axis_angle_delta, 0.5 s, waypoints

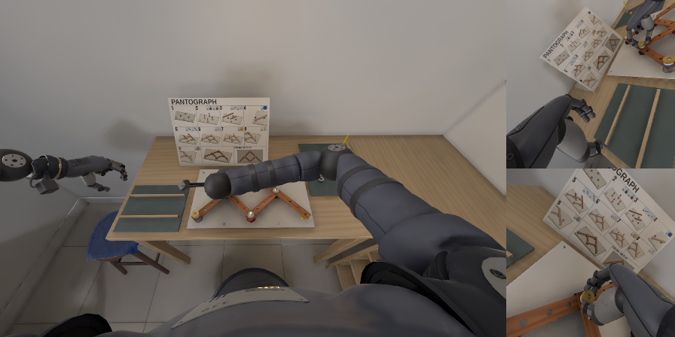R 469 47 70, 0 1 -100, 99 -13 0, 17, tips 16 31 124, 24 63 125, 6 64 125, -10 43 56, -22 42 51. L 502 413 152, 0 0 -100, -74 68 0, 41, tips 15 -19 124, 24 -75 125, 6 -75 125, -10 -40 65, -21 -39 59. Base. Head -9 53. Camera 124 -11 640, 60 -9 -80, -15 -99 0

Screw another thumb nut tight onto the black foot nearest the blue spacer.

right rotation: -0.02 0.00 -1.00 40.3; gripper: 2.3; thumb: 0.0 -0.3 0.0; index: 0.0 0.4 0.0; middle: 0.0 0.4 0.0; ring: 0.0 0.0 0.0; little: 0.0 0.0 0.0
left position: -0.1 0.1 0.0; gripper: 4.1; thumb: 0.0 0.0 0.0; index: 0.0 0.0 0.0; middle: 0.0 0.0 0.0; ring: 0.0 0.0 0.0; little: 0.0 -0.1 -0.1
base: 0.0 0.0 0.0
